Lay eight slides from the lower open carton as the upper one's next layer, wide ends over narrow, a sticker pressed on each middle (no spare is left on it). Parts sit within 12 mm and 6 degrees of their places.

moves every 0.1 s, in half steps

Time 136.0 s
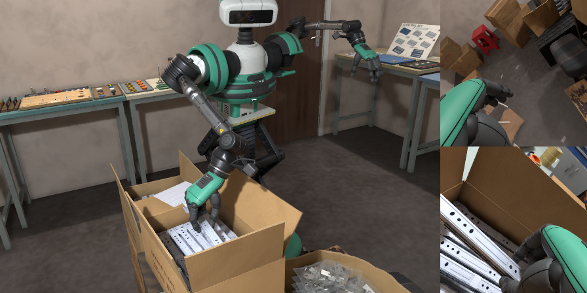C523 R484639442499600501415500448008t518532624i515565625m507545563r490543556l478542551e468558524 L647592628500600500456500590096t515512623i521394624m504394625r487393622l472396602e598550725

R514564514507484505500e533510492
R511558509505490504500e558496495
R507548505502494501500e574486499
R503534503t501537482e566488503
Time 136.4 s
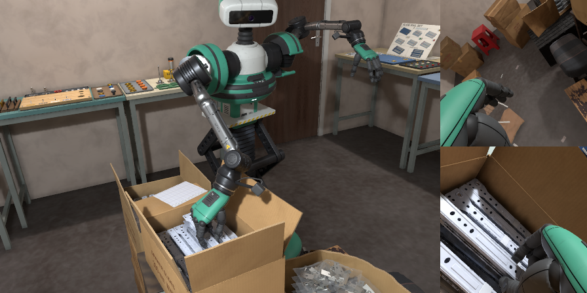C523 R486653444497600506420501441008t518532624i515565625m507545563r490543556l478542551e479558523 L647592628500600500456500590096t515512623i521394624m504394625r487393622l472396602e598550725

R500512500e540492503
hold
hold
hold
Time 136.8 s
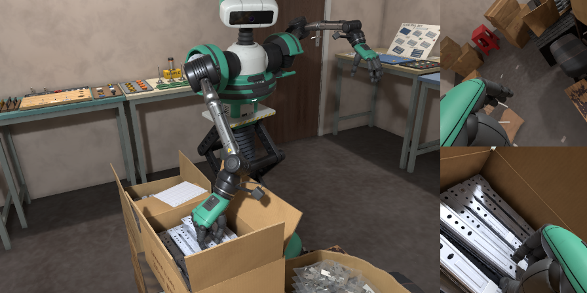C523 R486655444497600505420501441008t516532624i515565625m507545563r490543556l478542551e484557523 L647592628500600500456500590096t515512623i521394624m504394625r487393622l472396602e598550725

hold
hold
R501498503t501520493i504478492
Rt500499500i500499500
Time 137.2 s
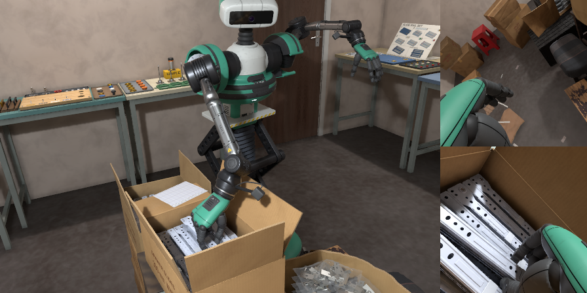C523 R486655444497600505419501441009t516531624i516565625m507545563r490543556l478542551e484557523 L647592628500600500456500590096t515512623i521394624m504394625r487393622l472396602e598550725

Ri500501500
Rt500499500i500502500
Rt500499500i500502500
Rt500498500i500502500
hold
R500498500
